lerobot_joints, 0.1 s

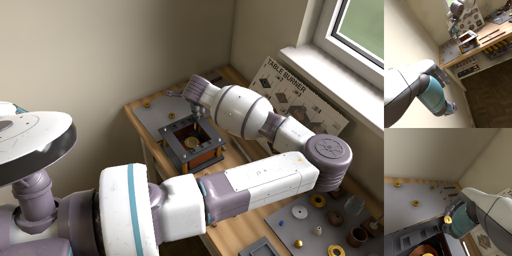R joints 95 86 -74 127 51 -73 73, 608 -455 131, 0 1 -100, 90 -44 0, 17, tips 22 39 153, 34 78 154, 9 76 154. L joints 121 75 -83 137 97 -60 4, 500 178 256, 1 0 -100, -50 86 -1, 58, tips 21 -19 153, 30 -97 154, 6 -97 155. Torso joints 453. Base. Camera -311 -256 1100, 65 -12 -75, -19 -98 0
{"right_j1.pos": 94.7, "right_j2.pos": 85.8, "right_j3.pos": -73.8, "right_j4.pos": 126.6, "right_j5.pos": 51.0, "right_j6.pos": -73.0, "right_j7.pos": 73.2, "right_grip.pos": 14, "right_thumb_x.pos": 21.5, "right_thumb_y.pos": 39.5, "right_thumb_z.pos": 152.6, "right_index_x.pos": 33.6, "right_index_y.pos": 77.7, "right_index_z.pos": 154.0, "right_middle_x.pos": 8.6, "right_middle_y.pos": 75.6, "right_middle_z.pos": 153.7, "left_j1.pos": 121.2, "left_j2.pos": 74.5, "left_j3.pos": -82.9, "left_j4.pos": 136.9, "left_j5.pos": 97.3, "left_j6.pos": -59.9, "left_j7.pos": 3.8, "left_grip.pos": 49, "left_thumb_x.pos": 21.5, "left_thumb_y.pos": -19.0, "left_thumb_z.pos": 153.3, "left_index_x.pos": 29.8, "left_index_y.pos": -97.4, "left_index_z.pos": 154.4, "left_middle_x.pos": 6.0, "left_middle_y.pos": -97.2, "left_middle_z.pos": 154.6, "t1.pos": 452.6, "forward.pos": 0.0, "left.pos": 0.0, "turn_left.pos": 0.0}

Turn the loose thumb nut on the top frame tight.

{"right_j1.pos": 101.7, "right_j2.pos": 78.3, "right_j3.pos": -79.8, "right_j4.pos": 125.4, "right_j5.pos": 49.3, "right_j6.pos": -95.0, "right_j7.pos": 99.6, "right_grip.pos": 2, "right_thumb_x.pos": 22.4, "right_thumb_y.pos": 42.5, "right_thumb_z.pos": 151.6, "right_index_x.pos": 34.1, "right_index_y.pos": 76.1, "right_index_z.pos": 153.5, "right_middle_x.pos": 8.6, "right_middle_y.pos": 74.6, "right_middle_z.pos": 153.7, "left_j1.pos": 121.3, "left_j2.pos": 74.5, "left_j3.pos": -82.8, "left_j4.pos": 136.8, "left_j5.pos": 97.4, "left_j6.pos": -60.0, "left_j7.pos": 3.8, "left_grip.pos": 49, "left_thumb_x.pos": 21.6, "left_thumb_y.pos": -19.0, "left_thumb_z.pos": 153.3, "left_index_x.pos": 30.3, "left_index_y.pos": -97.7, "left_index_z.pos": 154.8, "left_middle_x.pos": 6.0, "left_middle_y.pos": -96.9, "left_middle_z.pos": 154.1, "t1.pos": 451.6, "forward.pos": 0.1, "left.pos": 0.0, "turn_left.pos": 0.0}
